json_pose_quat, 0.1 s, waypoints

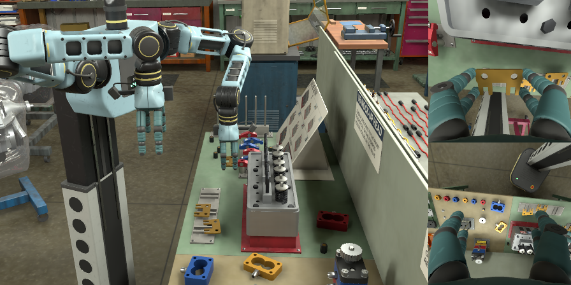R 331 -290 399, 0 0 -100, -44 90 0, 112, tips 19 -66 131, 19 66 131, -19 66 131, -19 -66 131. L 332 156 143, 0 0 -100, 43 -90 0, 71, tips 19 43 131, 19 -44 131, -19 -42 131, -19 41 131. Base. Camera 896 -1171 831, -39 83 -40, 91 41 -2
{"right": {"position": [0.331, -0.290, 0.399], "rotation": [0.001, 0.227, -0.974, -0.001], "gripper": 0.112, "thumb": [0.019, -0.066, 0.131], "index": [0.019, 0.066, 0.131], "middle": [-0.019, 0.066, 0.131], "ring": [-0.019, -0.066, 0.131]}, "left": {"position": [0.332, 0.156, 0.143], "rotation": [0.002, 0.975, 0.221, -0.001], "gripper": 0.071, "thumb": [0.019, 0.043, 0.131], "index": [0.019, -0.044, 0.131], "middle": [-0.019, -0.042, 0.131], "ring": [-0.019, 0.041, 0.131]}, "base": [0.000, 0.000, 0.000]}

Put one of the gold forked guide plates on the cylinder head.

{"right": {"position": [0.330, -0.291, 0.399], "rotation": [0.001, 0.222, -0.975, 0.000]}, "left": {"position": [0.402, 0.189, 0.223], "rotation": [-0.002, 0.982, 0.187, -0.003], "gripper": 0.055, "thumb": [0.019, 0.034, 0.131], "index": [0.019, -0.030, 0.130], "middle": [-0.019, -0.029, 0.130], "ring": [-0.019, 0.027, 0.130]}, "base": [-0.001, 0.000, 0.000]}
